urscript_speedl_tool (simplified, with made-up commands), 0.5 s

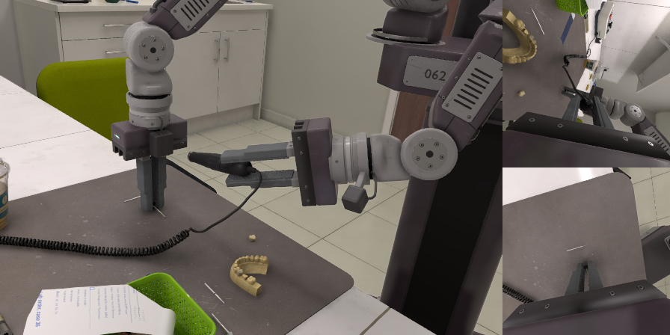R -145 376 656, 0 100 -1, 76 0 65, 11. L -8 264 568, -94 24 22, -25 -97 2, 26. Camera 393, 3 42 91, 100 -7 0

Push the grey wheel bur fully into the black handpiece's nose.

right: speedl(in_tool([0.022, 0.071, -0.147, -0.02, -0.48, 0.14]), a=5)
right: rq_move(255)
left: speedl(in_tool([0.000, 0.000, 0.000, 0.00, 0.00, 0.00]), a=5)
left: rq_move(255)
